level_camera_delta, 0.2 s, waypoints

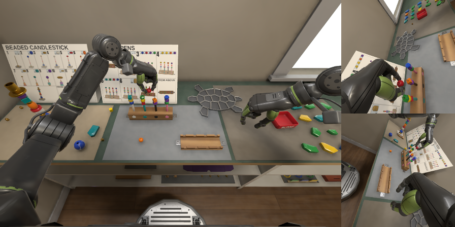R 279 392 281, 0 100 -1, -94 0 35, 16, tips 15 25 124, 15 69 125, 7 43 74, -10 40 66, -21 39 59. L -91 380 451, 0 100 0, -85 0 -52, 8, tips 15 -30 124, 16 -61 125, 7 -44 64, -10 -41 58, -22 -41 52. Base. Head 0 50. Camera 564, 0 77 64, 100 0 0

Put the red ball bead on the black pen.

R499500500501500500501t500500501i500500501m500500500r500501500l500500499 L521514502500504500492t500493499i501506498m500500500r500500500l501501500 B500500500
